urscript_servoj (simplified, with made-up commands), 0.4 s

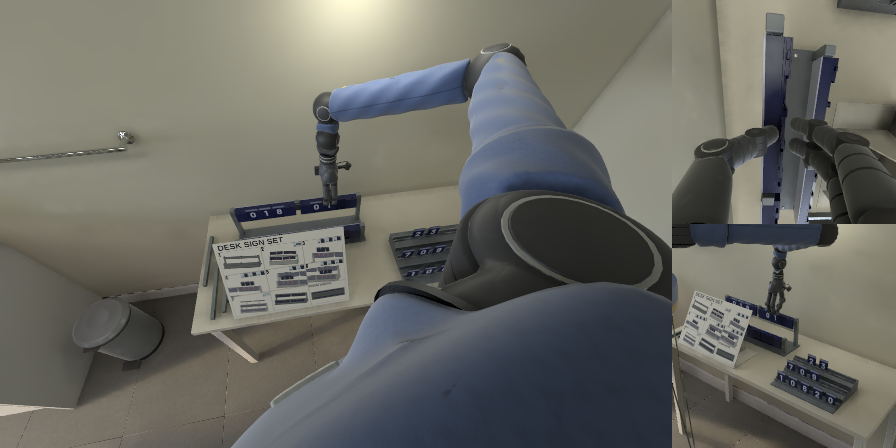R joints 82 64 -103 98 -71 -3 -26, 680 -508 191, -4 5 -100, -86 51 6, 13, tips 0 -19 176, 15 17 178, -15 17 178. Torso joints 882. Base. Head -41 52. Camera 113 -59 951, 46 -40 -79, -65 -76 0
servoj([1.4231, 1.1170, -1.7893, 1.7037, -1.2373, -0.0518, -0.4551])
rq_move(233)
set_thumb([0.000, -0.019, 0.176])
set_index([0.015, 0.017, 0.178])
set_middle([-0.015, 0.017, 0.178])
set_torso([0.882])
set_base([0.000, 0.000, 0.0000])
set_head([-0.7132, 0.9050])

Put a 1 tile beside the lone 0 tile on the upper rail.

servoj([1.4408, 1.1319, -1.7778, 1.7245, -1.2641, -0.0456, -0.4480])
rq_move(226)
set_thumb([0.000, -0.021, 0.176])
set_index([0.015, 0.019, 0.178])
set_middle([-0.015, 0.018, 0.178])
set_base([0.000, 0.000, 0.0003])
set_head([-0.7105, 0.9050])
